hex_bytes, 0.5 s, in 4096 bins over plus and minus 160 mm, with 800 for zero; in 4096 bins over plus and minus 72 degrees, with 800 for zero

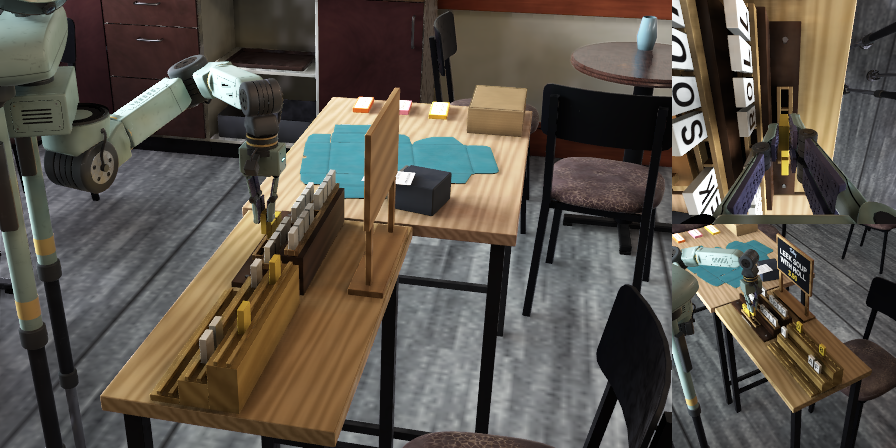R -147 753 1635, 0 100 -1, -97 0 24, 11. Base. Camera 852, 0 43 90, 100 0 0

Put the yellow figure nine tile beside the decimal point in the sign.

7C880E909800800800ED5800800800
